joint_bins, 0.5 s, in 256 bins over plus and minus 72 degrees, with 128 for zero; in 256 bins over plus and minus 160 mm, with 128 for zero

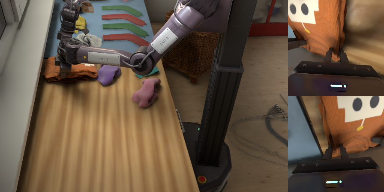R joints 67 1 -65 15 -58 -15 77, 681 -84 820, 21 23 -95, -23 96 18, 24. L joints 33 4 -16 58 -45 -56 73, 643 65 818, 33 -29 -90, -18 91 -36, 24. Torso joints 780. Base. Camera 177 1238 1717, 5 -76 -65, -100 -9 3

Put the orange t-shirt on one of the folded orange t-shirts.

127 130 127 134 128 126 132 32 129 127 127 127 129 127 128 33 128 128 128 128
